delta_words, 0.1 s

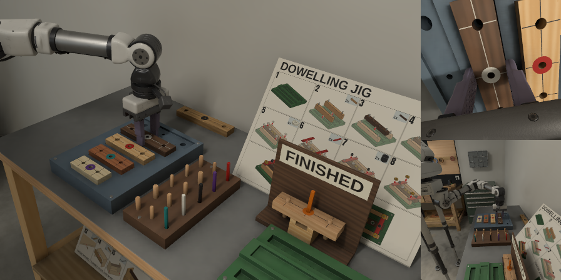R -130 546 858, -1 100 -1, -62 -1 -78, 37. Base. Camera 571, 3 54 84, 100 -5 0

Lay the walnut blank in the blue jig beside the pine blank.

R down 1 open 10 B500500500
